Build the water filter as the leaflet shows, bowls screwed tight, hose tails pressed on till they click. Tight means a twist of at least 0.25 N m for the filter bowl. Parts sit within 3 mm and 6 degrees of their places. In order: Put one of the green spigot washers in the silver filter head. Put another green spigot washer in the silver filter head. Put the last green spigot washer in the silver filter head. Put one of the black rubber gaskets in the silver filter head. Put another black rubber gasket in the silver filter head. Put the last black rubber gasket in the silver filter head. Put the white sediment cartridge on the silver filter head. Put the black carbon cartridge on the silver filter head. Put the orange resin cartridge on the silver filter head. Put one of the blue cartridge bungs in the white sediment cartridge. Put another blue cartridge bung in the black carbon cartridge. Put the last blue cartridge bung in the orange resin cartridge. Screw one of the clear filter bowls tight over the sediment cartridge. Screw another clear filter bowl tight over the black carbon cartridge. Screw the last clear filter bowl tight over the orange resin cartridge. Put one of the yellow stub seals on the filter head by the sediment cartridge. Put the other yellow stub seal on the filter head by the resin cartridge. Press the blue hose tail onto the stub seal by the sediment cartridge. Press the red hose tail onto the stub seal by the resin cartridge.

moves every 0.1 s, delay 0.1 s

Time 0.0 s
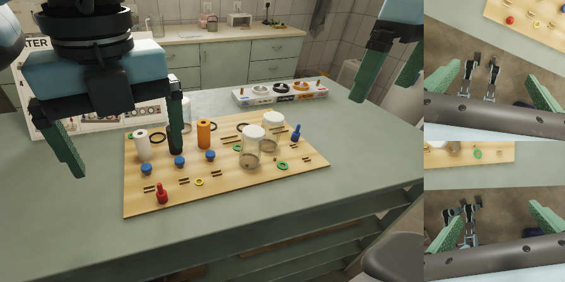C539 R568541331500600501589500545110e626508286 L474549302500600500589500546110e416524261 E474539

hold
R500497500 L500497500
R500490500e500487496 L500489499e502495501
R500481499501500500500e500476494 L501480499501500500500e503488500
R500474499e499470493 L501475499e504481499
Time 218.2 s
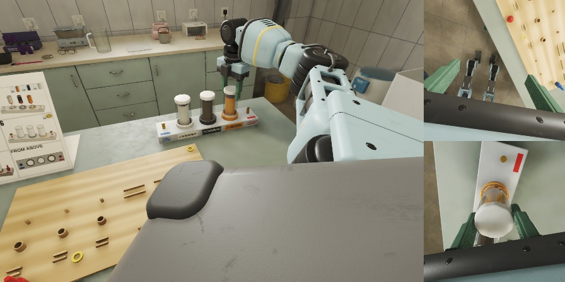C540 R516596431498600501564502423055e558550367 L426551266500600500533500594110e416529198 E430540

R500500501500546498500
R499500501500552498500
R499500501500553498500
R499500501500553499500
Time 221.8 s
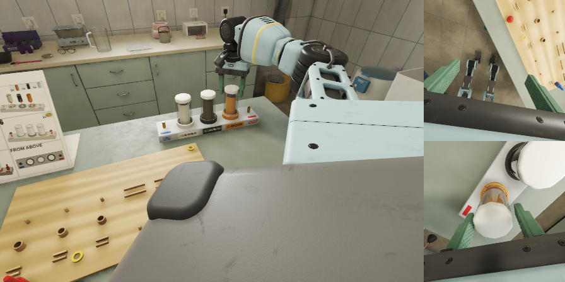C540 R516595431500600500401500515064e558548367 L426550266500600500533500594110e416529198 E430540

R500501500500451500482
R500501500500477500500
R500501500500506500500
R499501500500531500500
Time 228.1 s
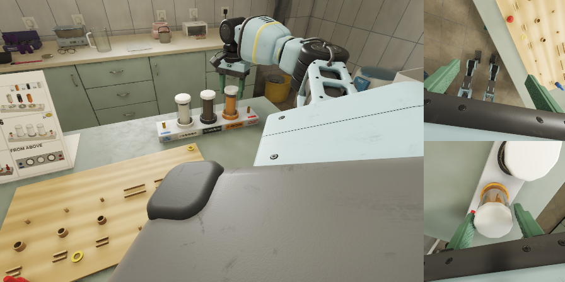C540 R516595431501600500407501536064e558547367 L426550266500600500533500594110e416529198 E430540

R500500500500446501500
R501499501500451500482
R500501500500476500500
R499502500500506500500
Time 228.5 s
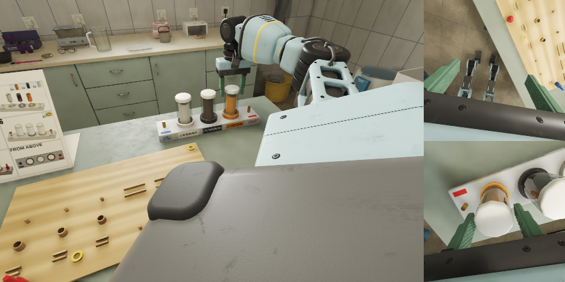C540 R517594431501600500404501473056e558546367 L426549266500600500533500594110e416529198 E430540

R499502500500532500500
R499502500500548500500
R499502500500554500500
R499502500501556499500
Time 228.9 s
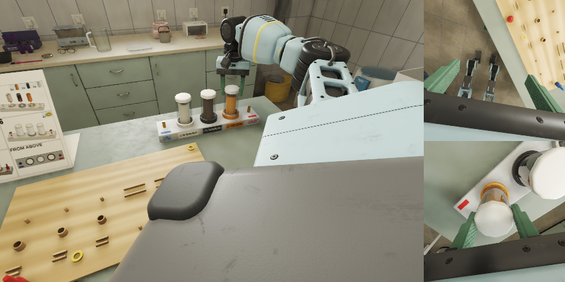C540 R517595431500600500406500534055e558546367 L426549266500600500533500594110e416529198 E430540

R499502500501556499500
R499502500501556499500
R498501500500556499500
R498501500500555500500
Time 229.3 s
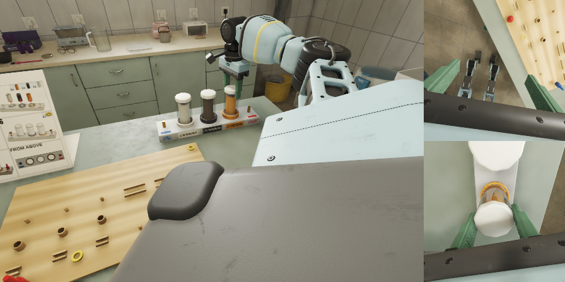C540 R517595431500600500463500593055e558546367 L426549266500600500533500594110e416529198 E430540

R498501500501555500500
R498501500501556499500
R498501501501556499500
R498501501501556500500
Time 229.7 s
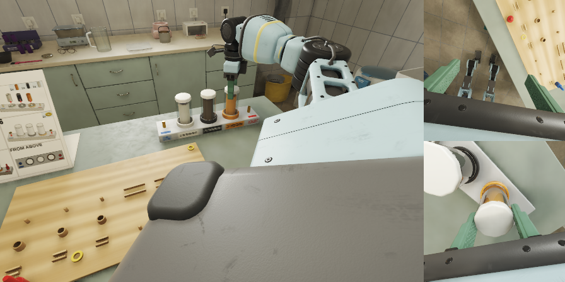C540 R517595431500600499544501590055e558546367 L426549266500600500533500594110e416529198 E430540

R498501501502556499500
R498501501502556499500
R498501502502556499500
R499501502502556499500
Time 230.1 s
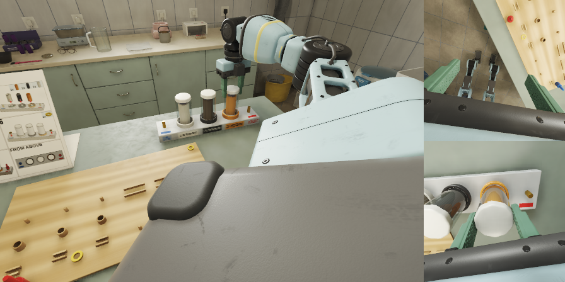C540 R517595431499600499596502527055e559545367 L426549266500600500533500594110e416529198 E430540

R499501502501556498500e500502501
R499500502501555498500
R499500502501555498500
R499500501501556498500
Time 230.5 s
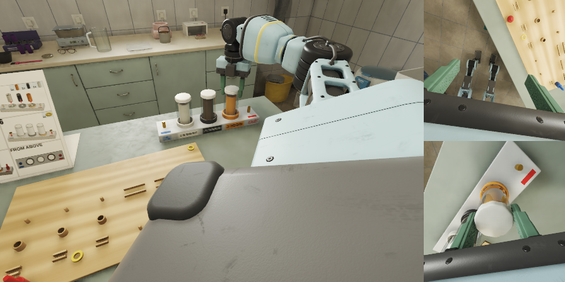C540 R516595431498600500585501447055e559546367 L426550266500600500533500594110e416529198 E430540

R500500501501556498500
R500500501500556498500e498504502
R500500501500556499500
R500500501500556499500
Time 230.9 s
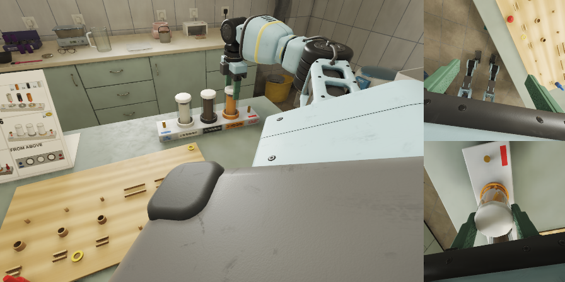C540 R517595431499600501517501402055e559546367 L427549266500600500533500594110e416529198 E430540

R500500501500556499500
R500500501500552499500
R500500501500533499500
hold
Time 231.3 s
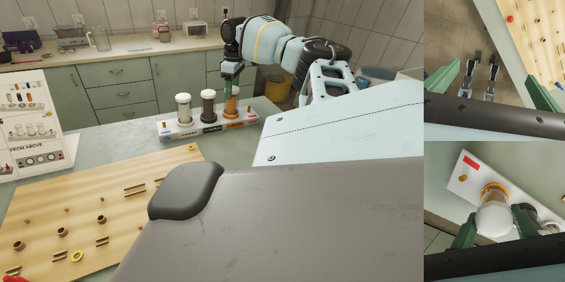C540 R517595431500600500451500413055e559546367 L427549266500600500533500594110e416528198 E430540

hold
hold
R500499500500493500515
R500499500500483500509
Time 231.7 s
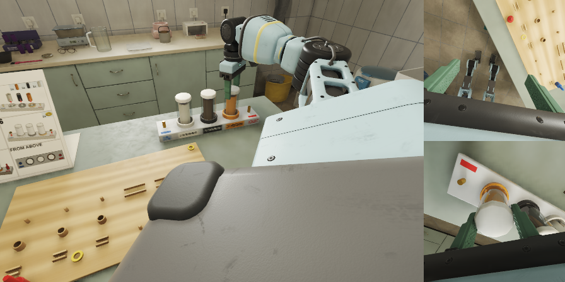C540 R517595431500600500453500412056e559546367 L427549266500600500533500594110e416528198 E430540

R500499500500469500500
R500500500500456500500
R500500500500451500500
R500500500499450500500
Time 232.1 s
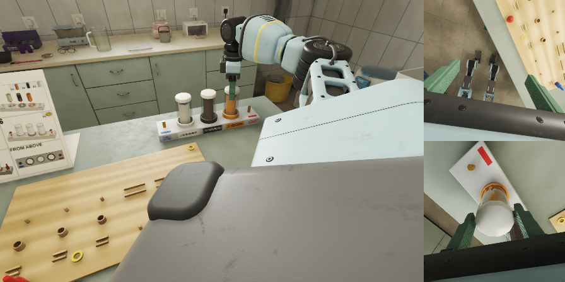C540 R517595431500600501512501401064e559545367 L427549266500600500533500594110e416528198 E430540

R500500500499449500500
R500501500499449501500
R500500500499449501500
R500500500500449500500
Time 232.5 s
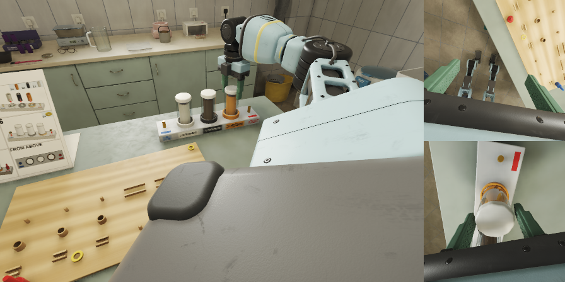C540 R517595431499600500578500438064e559545367 L427549266500600500533500594110e416528198 E430540

R500500500500450500500
R500500500499450500500
R500500500499449500500
R500500500499449501500
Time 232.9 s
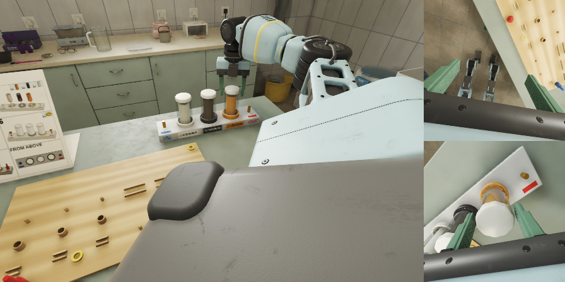C540 R517595431500600500599500511064e559545367 L427549266500600500533500594110e417528198 E430540

R500500500500450501500
R500500500500449500500
R500500500499449500500
R500500500499450500500
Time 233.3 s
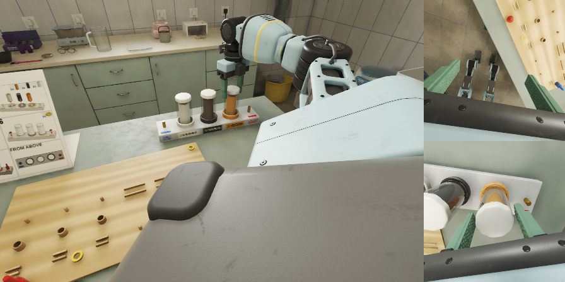C540 R516595431500600500563501577064e558545367 L427549266500600500533500594110e416528198 E430540

R500500500500450500500
R500500500500449501500
R500500500499449501500
R500500500499449500500
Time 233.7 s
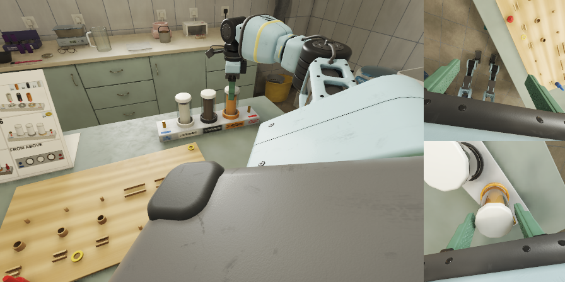C540 R517595431500600499491501600064e558545367 L427549266500600500533500594110e416528198 E430540

R500500500500449500500
R500500500500450500500
R500500500500450500500
R500500500499454500482e500503501
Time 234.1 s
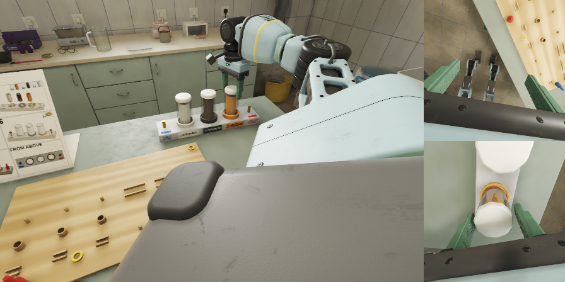C540 R516595431501600500424501565064e558545367 L427549266500600500533500594110e416528198 E430540

R500501500499479500500
R500502500500507500500
R499502501501529500500
R499502501501544500500
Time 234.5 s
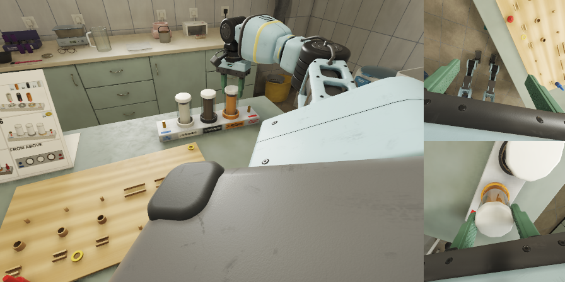C540 R517595431501600499424501565055e558546367 L427549266500600500533500594110e417528198 E430540

R499502501501550500500
R499502501501551500500
R499502501501551500500
R499502501501551500500
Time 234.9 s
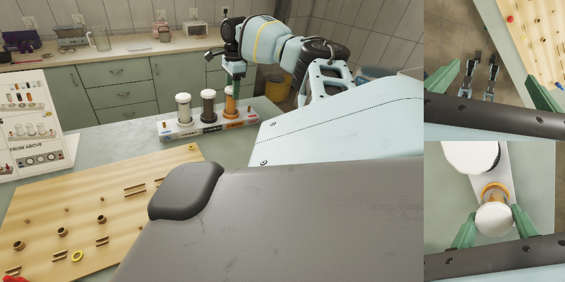C540 R517595431500600499489501599055e558546367 L427549266500600500533500594110e417528198 E430540

R499501501502551499500
R499501501502551499500
R499501501501551499500
R499501501501550499500
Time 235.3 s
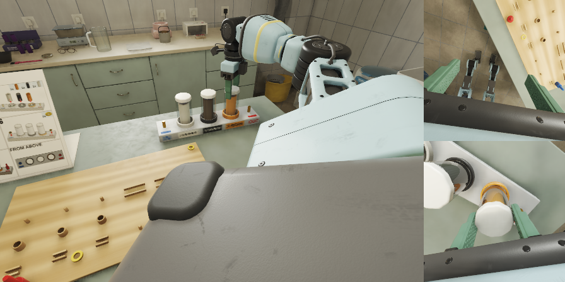C540 R517595431499600499561502579055e558545367 L427549266500600500533500594110e416528198 E430540

R499501501502550499500
R499501501502548499500
R499501501501537498500e501504501
R499501501501525498500
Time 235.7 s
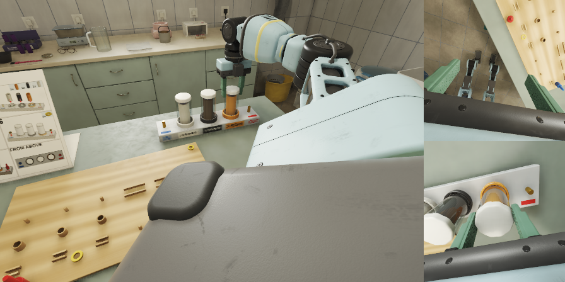C540 R517595431498600499597502523055e559545367 L427549266500600500533500594110e416528198 E430540

R499501501501519498500
R499501501501518498500
R499501501501518498500
R499501501500518498500
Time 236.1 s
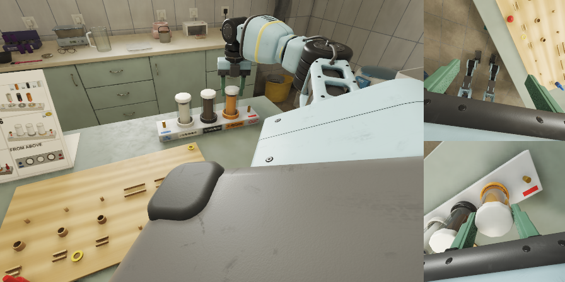C540 R517595431498600500600502495055e559545367 L427549266500600500533500594110e416528198 E430540

R499501501500519498500
R499501500500519498500
R499501500500518498500
R499501501500518498500
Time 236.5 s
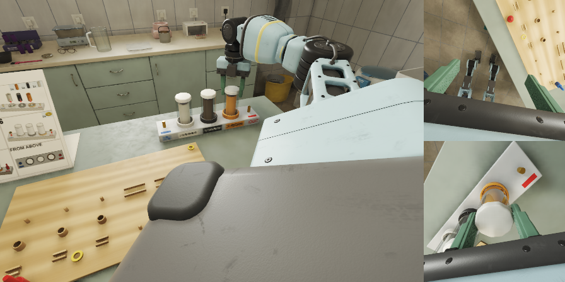C540 R517595431498600500594502467055e559545367 L427549266500600500533500594110e416528198 E430540

R499501501500518498500
R499501500500518498500
R499501500500519499500
R500500500500499500500
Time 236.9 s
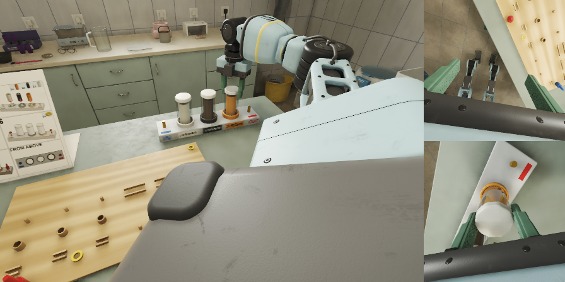C540 R517595431499600500583501444055e559545366 L427549266500600500533500594110e416528198 E430540

R499500500
hold
hold
hold
R499500500500499500514
